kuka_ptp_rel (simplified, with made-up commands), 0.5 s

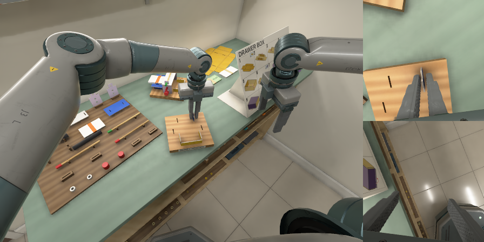R joints 110 72 -112 129 -93 94 -29, 444 -435 125, -2 -21 -98, -100 9 0, 100. L joints 95 -13 -111 65 -75 72 71, 596 -193 41, 0 0 -100, -8 -100 0, 13. Torso joints 654. Base. Camera 131 -22 576, 63 -16 -76, -24 -97 0

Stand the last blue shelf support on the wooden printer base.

L: PTP_REL {A1 3.51, A2 2.68, A3 2.04, A4 3.29, A5 1.61, A6 2.23, A7 -1.12}
